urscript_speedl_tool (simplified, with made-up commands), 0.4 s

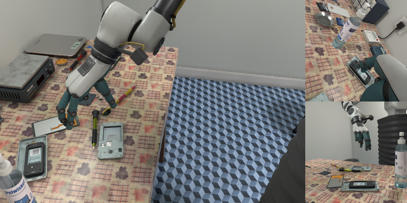R -141 432 464, 0 100 0, -82 0 -58, 96, tips 15 -12 123, 24 105 124, 6 106 125, -10 40 68, -22 39 64. Camera 577, 1 65 76, 100 -1 0

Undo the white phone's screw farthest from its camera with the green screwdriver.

speedl(in_tool([-0.041, -0.015, 0.024, -0.04, 0.05, 0.21]), a=5)
rq_move(51)
set_thumb([0.000, 0.035, 0.003])
set_index([0.000, -0.040, 0.002])
set_middle([0.001, -0.033, 0.000])
set_ring([0.000, 0.000, 0.000])
set_little([0.002, -0.001, -0.008])
